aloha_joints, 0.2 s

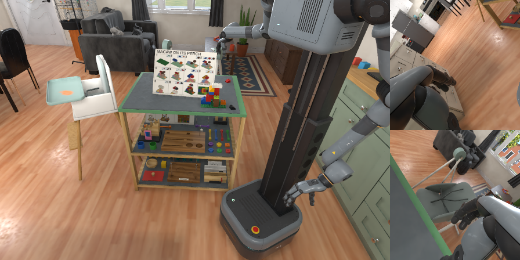R joints -39 27 61 68 33 -44 24, -107 -812 1011, -1 0 -100, -7 -100 0, 59, tips 17 9 123, 27 85 124, 6 85 125, -13 40 67. L joints -28 23 -46 55 42 30 -40, 112 261 684, 19 14 -97, -85 52 -9, 96, tips 17 13 122, 29 -106 123, 6 -107 125, -18 -107 121. Torso joints 920. Base. Camera 822 603 1520, -37 -72 -59, -90 44 2
[-0.487, 0.406, -0.795, 0.959, 0.734, 0.517, -0.703, 1.00, 0.017, 0.013, 0.122, 0.029, -0.106, 0.123, 0.006, -0.107, 0.125, -0.018, -0.107, 0.121, -0.679, 0.479, 1.056, 1.186, 0.581, -0.775, 0.418, 0.62, 0.017, 0.009, 0.123, 0.027, 0.085, 0.124, 0.006, 0.085, 0.125, -0.013, 0.040, 0.067, 0.920, 0.000, 0.000, 0.000]

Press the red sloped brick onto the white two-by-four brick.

[-0.490, 0.407, -0.793, 0.964, 0.733, 0.514, -0.705, 1.00, 0.017, 0.013, 0.122, 0.029, -0.106, 0.123, 0.006, -0.107, 0.125, -0.018, -0.107, 0.121, -0.640, 0.408, 1.029, 1.116, 0.516, -0.665, 0.442, 0.62, 0.017, 0.008, 0.123, 0.027, 0.085, 0.124, 0.006, 0.085, 0.124, -0.013, 0.040, 0.067, 0.919, 0.000, 0.000, 0.000]
